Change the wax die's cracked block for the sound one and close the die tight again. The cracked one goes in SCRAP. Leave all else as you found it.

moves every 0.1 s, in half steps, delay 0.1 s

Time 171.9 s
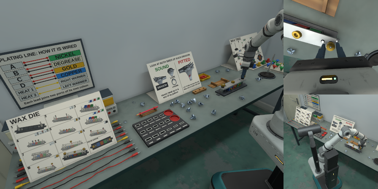C532 R686650528500600500544500590035e673537453

R500500500499388498500
R500500500500426500500
R500498500500470500483
hold
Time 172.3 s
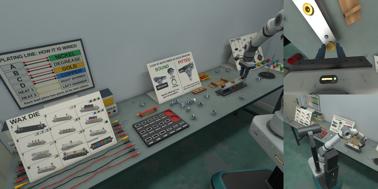C532 R687650528500600500491500600035e673537453

hold
hold
hold
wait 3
R500500500500548500500
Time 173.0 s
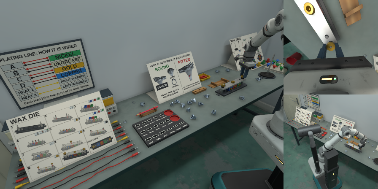C532 R687650528500600500491500600028e673537453

R500500500500596500500
R500500500500618500500
R500500500501620502500
R500500500501620502500
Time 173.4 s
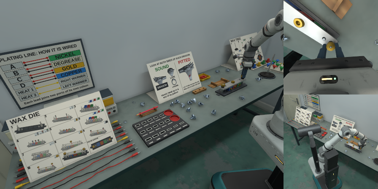C532 R686650528500600500552500585028e673537453

R500500500500622500500
R500500500500622500500
R500500500500622500500
R500500500500620500500
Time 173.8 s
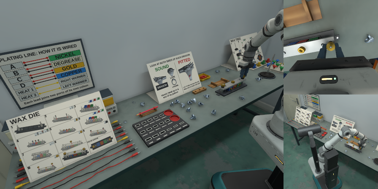C532 R686650528500600500599500516028e673537453

R500500500500620500500
R500500500502620499500
R500500500502622499500
R500500500501622502500
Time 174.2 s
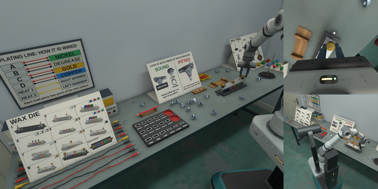C532 R686650528501600500577499436028e673537453

R500500500501620502500
R500500500501620502500
R500500500500620500500
R500500500502622499500
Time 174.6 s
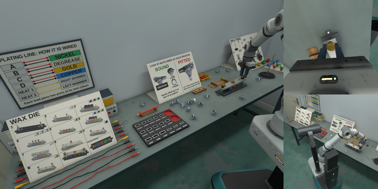C532 R686650528500600500502500400027e673537453

R500500500502622499500
R500500500502622499500
R500500500502620499500
R500500500502620499500
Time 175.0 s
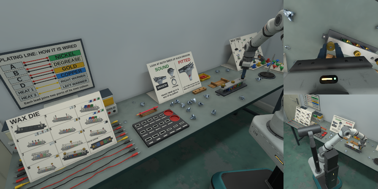C532 R686650528500600499425500433027e673537453

R500500500502612499510
R500500500502574499508
R500500500502530499500
R500500500
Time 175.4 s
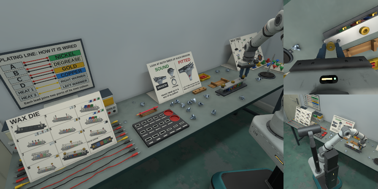C532 R686650528500600500400500491035e673537453

R500500500500492500500
R500500500500452500500
R500500500500408500500
R500500500500384500500
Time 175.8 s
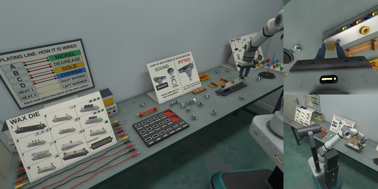C532 R686651528500600500404500471035e673537453

R500500500500380500500
R500500500500380500500
R500498500499380498500
R500498500499378498500
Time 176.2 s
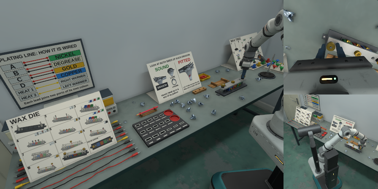C532 R687651528500600500459500409035e673537453

R500500500500378500500
R500500500500380500500
R500500500499380498500
R497500499499380498500
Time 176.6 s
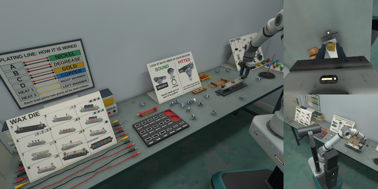C532 R687650528500600500542500409035e673537453

R499500498497378499500
R500500500498378501500
R500500500500380500500
R500500500500380500500
